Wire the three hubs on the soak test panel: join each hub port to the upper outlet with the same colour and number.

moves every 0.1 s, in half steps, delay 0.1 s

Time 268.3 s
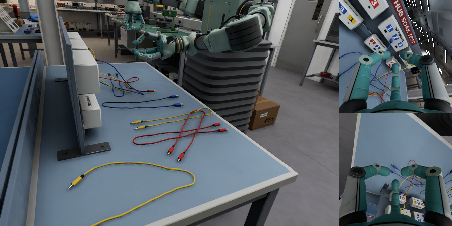C527 R454539566500600500539500408026t500479632i518510632m481511633e472490633 L472542462405510471490401497026t500521646i518489646m481489647e558516419

B500504500
B500515500
B500530500
B501545500
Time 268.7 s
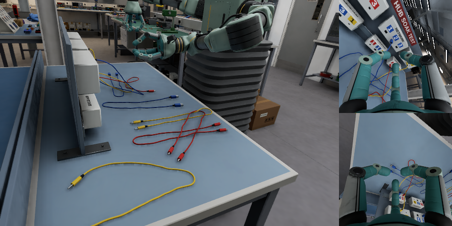C527 R454539564500600499539499408026t500479632i518510632m481511633e473490632 L473542460405510471490401498026t500521646i518489646m481489647e558516417

B501554500
B501557500
B500553501
B500543501
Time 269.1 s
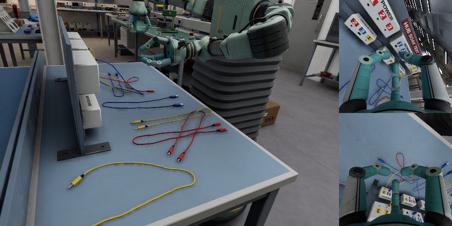C527 R464538542500600500539500408026t500479632i518510632m481511633e480490613 L483543438405510471490401497026t500521646i518489646m481489647e567516398

B500528500
B500512500
hold
hold
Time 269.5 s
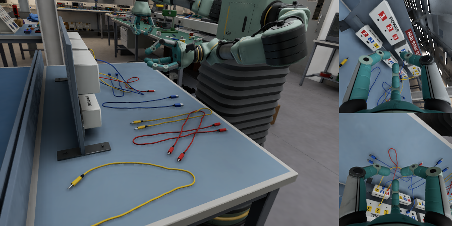C527 R468539533500600500539500408026t500479632i518510632m481511633e486491602 L487543429405510471490401497026t500521646i518489646m481489647e571516387

hold
hold
hold
hold
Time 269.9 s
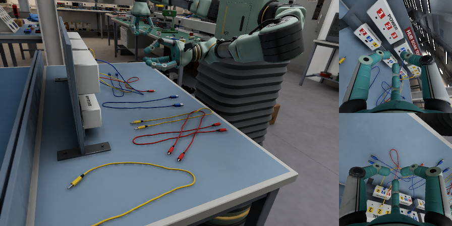C527 R468539535500600499539499408026t500479632i518510632m481511633e486490602 L486542431405510471490401497026t500521646i518489646m481489647e572516387

hold
hold
R502500501
R507506483500502500500
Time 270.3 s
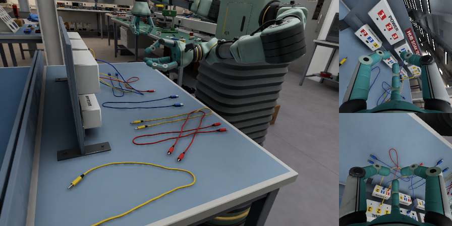C527 R468539534500600500539500408026t500479632i518510632m481511633e486490602 L486542430405510471490401497026t500521646i518489646m481489647e572516387

R515514461
R525526426500506500500 L501498498
R535538399500508500500 L501498498500502500500
R540546382500510500500
